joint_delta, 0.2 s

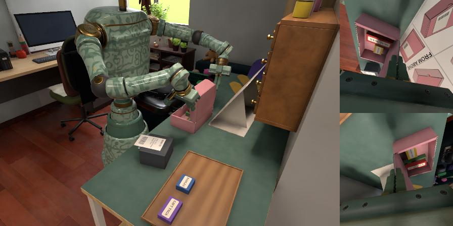R joints 66 33 -52 82 109 -96 -12, 579 -143 165, 12 49 -86, -98 21 -1, 2. L joints 82 35 -78 77 120 -79 -21, 586 129 164, 9 -49 -86, 99 17 0, 2. Torso joints 320. Base. Camera 926 -889 629, -45 73 -52, 84 54 2

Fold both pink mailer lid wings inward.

R486522492564445540605498 L505523480564437548617498
